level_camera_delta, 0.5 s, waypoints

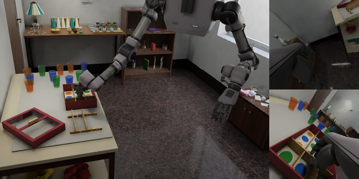R -306 794 1436, -2 99 11, -43 -11 89, 9, tips 15 36 124, 22 61 125, 5 59 124, -12 42 57, -28 40 51. L 481 669 1103, 0 100 0, 68 0 73, 96, tips 15 12 123, 26 -105 124, 5 -106 125, -16 -106 122, -40 -102 103. Base. Camera 862, 3 45 89, 100 -6 0

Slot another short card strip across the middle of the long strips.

R510455466500471499507t500495501i501502500m500503501r500498509l500498508 L500500500 B500500500
